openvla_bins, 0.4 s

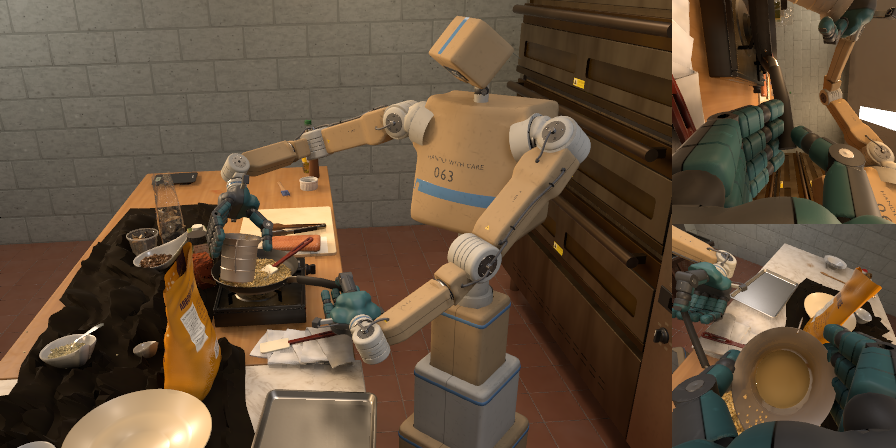R -263 52 1663, 16 82 -55, -93 -6 -35, 113, tips 0 -73 180, 43 65 183, 14 65 183, -14 65 183, -43 65 183. L 15 181 1625, -25 -36 90, -1 -92 -38, 8, tips 0 23 180, 43 -11 183, 14 -11 183, -14 -11 183, -43 -11 183. Camera 953, -3 -92 -38

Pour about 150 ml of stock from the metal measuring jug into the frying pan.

128 128 128 128 128 128 160 128 128 128 128 128 128 128 128 128 128 128 128 128 128 128 128 128 128 128 128 128 0 128 128 128 128 128 128 128 128 128 128 128 128 128 128 128
